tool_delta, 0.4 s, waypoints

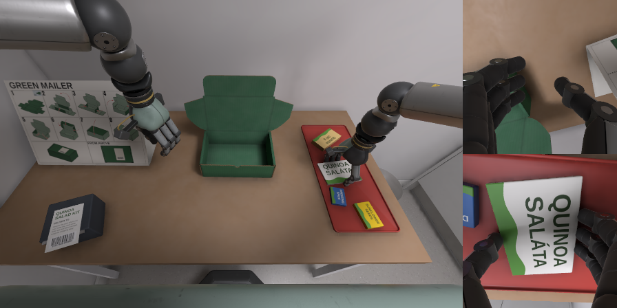R 391 585 380, 0 100 0, -15 0 99, 85, tips 0 -53 145, 23 50 146, 0 50 146, -23 50 146. L -201 411 358, -1 100 1, -89 -1 45, 34, tips 0 27 145, 23 -25 146, 0 -25 147, -23 -25 147. Base. Head 0 52. Camera 1406, 0 79 61, 100 0 0

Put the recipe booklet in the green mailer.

R500500489501500500485t500513500i500492500m500492500r500492500 L500500500500500500499t500500500i500500500m500500500r500501499 B500500500
